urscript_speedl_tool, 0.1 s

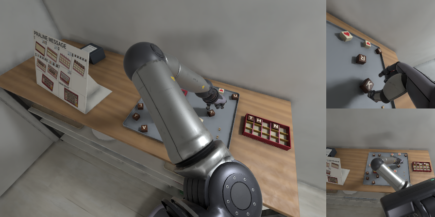R 238 565 450, 3 100 1, 94 -3 34, 27, tips 12 12 105, 12 67 105, 6 37 62, -8 34 55. Base. Head -46 52. Camera 1426, 0 78 62, 100 0 0

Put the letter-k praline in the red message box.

speedl(in_tool([0.011, 0.001, 0.060, 0.00, 0.00, 0.00]), a=5)
rq_move(168)
set_thumb([0.000, 0.000, 0.000])
set_index([0.000, 0.000, 0.000])
set_middle([0.000, 0.000, 0.000])
set_ring([0.000, 0.000, 0.000])
set_base([0.000, 0.000, 0.00])
set_head([0.00, 0.00])
